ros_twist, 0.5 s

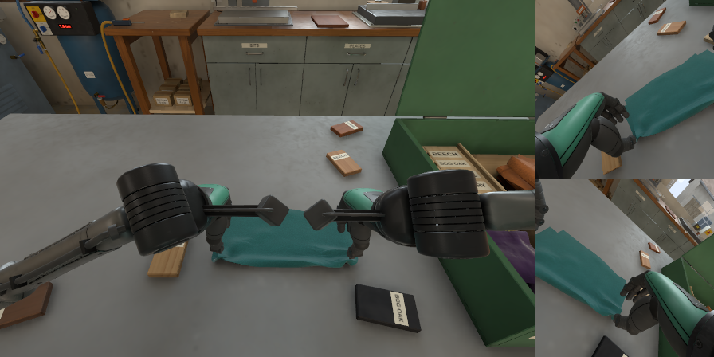R 407 -139 879, -1 -1 -100, 100 -1 -1, 35, tips 15 22 124, 21 72 126, 4 72 125, -12 73 122, -27 74 109. L 416 81 881, 0 0 -100, -100 0 0, 35, tips 15 -22 124, 21 -72 125, 4 -71 125, -13 -72 122, -28 -74 109. Base. Head 0 32. Camera 173 0 1240, 73 0 -68, 0 -100 0

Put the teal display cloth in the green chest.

right_twist: {linear: {x: 0.019, y: 0.022, z: 0.020}, angular: {x: -0.01, y: -0.01, z: -0.38}}
right_gripper: {position: 0.048}
right_thumb: {thumb_x: 0.000, thumb_y: -0.010, thumb_z: 0.000}
right_index: {index_x: 0.000, index_y: 0.010, index_z: 0.000}
right_middle: {middle_x: 0.000, middle_y: 0.010, middle_z: 0.000}
right_ring: {ring_x: 0.000, ring_y: 0.010, ring_z: 0.000}
right_little: {little_x: 0.000, little_y: 0.010, little_z: 0.000}
left_twist: {linear: {x: 0.007, y: 0.055, z: 0.036}, angular: {x: 0.00, y: -0.01, z: 0.00}}
left_gripper: {position: 0.035}
left_thumb: {thumb_x: 0.000, thumb_y: 0.000, thumb_z: 0.000}
left_index: {index_x: 0.000, index_y: 0.000, index_z: 0.000}
left_middle: {middle_x: 0.000, middle_y: 0.000, middle_z: 0.000}
left_ring: {ring_x: 0.000, ring_y: 0.000, ring_z: 0.000}
left_little: {little_x: 0.000, little_y: 0.000, little_z: 0.000}
cmd_vel: {linear: {x: 0.000, y: 0.000}, angular: {z: 0.000}}
head: {pan: 0.00, tilt: 0.00}
